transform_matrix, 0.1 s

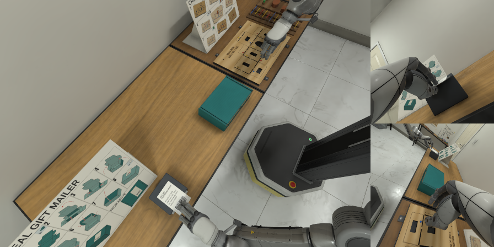R 481 -114 890, -1 -1 -100, 28 96 -1, 34, tips 14 25 134, 25 76 135, 7 76 135, -11 44 71. L 457 695 809, 81 -2 -59, -59 1 -81, 2, tips 17 -42 134, 26 -60 135, 7 -62 135, -11 -44 69. Base. Camera 440 656 1548, 26 -32 -91, -83 -55 -4
right matrix: -0.961 0.277 -0.006 0.481 0.277 0.961 -0.006 -0.114 0.005 -0.007 -1.000 0.890; gripper: 0.034; thumb: 0.014 0.025 0.134; index: 0.025 0.076 0.135; middle: 0.007 0.076 0.135; ring: -0.011 0.044 0.071
left matrix: -0.021 -0.589 0.808 0.457 -1.000 0.012 -0.017 0.695 0.000 -0.808 -0.589 0.809; gripper: 0.002; thumb: 0.017 -0.042 0.134; index: 0.026 -0.060 0.135; middle: 0.007 -0.062 0.135; ring: -0.011 -0.044 0.069
base: 0.000 0.000 0.000

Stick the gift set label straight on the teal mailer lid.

right matrix: -0.961 0.278 -0.003 0.480 0.278 0.961 -0.002 -0.115 0.002 -0.003 -1.000 0.890; index: 0.026 0.075 0.135; middle: 0.007 0.076 0.136
left matrix: -0.021 -0.594 0.804 0.457 -1.000 0.012 -0.017 0.694 0.000 -0.805 -0.594 0.808; gripper: 0.000; thumb: 0.018 -0.056 0.128; index: 0.024 -0.054 0.133; middle: 0.006 -0.053 0.131; ring: -0.011 -0.044 0.066
